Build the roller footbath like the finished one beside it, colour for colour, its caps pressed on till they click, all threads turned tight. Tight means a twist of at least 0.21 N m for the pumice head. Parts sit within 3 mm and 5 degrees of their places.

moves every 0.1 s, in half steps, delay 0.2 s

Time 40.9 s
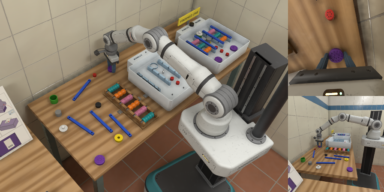C549 R472812578500600500453500588049e526707518

R513430498500502500500
R526410493
R546408490500504500500
R567418486500506500500
R585436481500508500500
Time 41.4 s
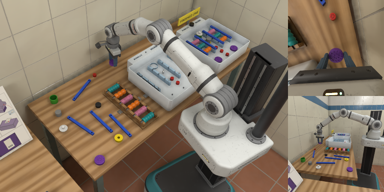C549 R476796577500600500453500589049e529696516

R597452479499510498500
R604470478499510498500
R606482479499510498500
R607492476499510498500
R607498476500510500500
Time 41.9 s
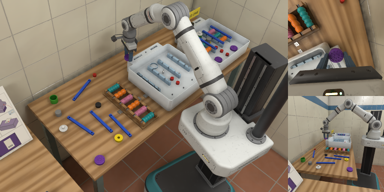C549 R500783572500600501461499592049e543671511

R607500476500510500500
R610500477499510498500
R610502477499510498500
R608504478500510500500
R607504476500510500500
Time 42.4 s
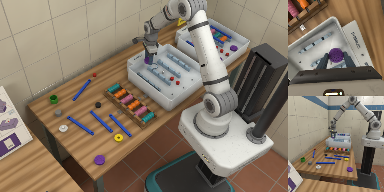C549 R529783565500600500469500595049e558658508

R607506476499510498500
R607508476499510498500
R608510478499510498500
R608512478500510500500
R607516476500510500500
